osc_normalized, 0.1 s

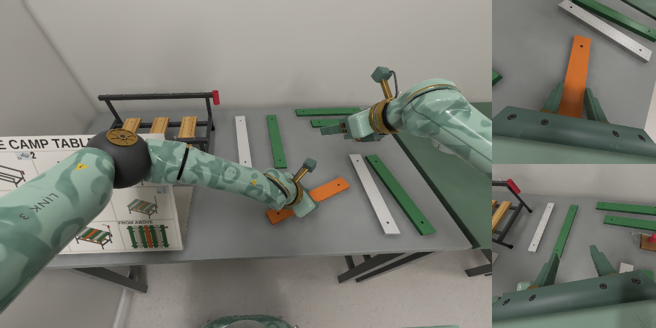R 560 -255 190, 63 31 -71, 44 -90 0, 59. L 447 -204 18, 28 -64 -72, -92 -40 -1, 39. Base. Camera 161 -3 540, 63 -3 -78, -4 -100 0

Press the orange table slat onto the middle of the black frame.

[0.000, 0.000, 0.000, 0.000, 0.000, 0.000, -0.07, 0.000, 0.000, 0.000, 0.000, 0.000, 0.000, 0.49, 0.000, 0.000, 0.000]
